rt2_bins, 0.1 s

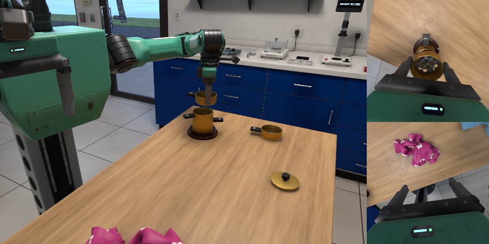R 489 -212 329, 0 0 -100, 0 -100 0, 110. L 356 436 155, 0 0 -100, 55 -84 0, 80. Base. Camera 900 -332 497, -59 68 -43, 75 66 0

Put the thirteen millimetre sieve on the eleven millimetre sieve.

0 128 128 128 128 128 128 0 126 128 123 128 128 128 116 128 128 128
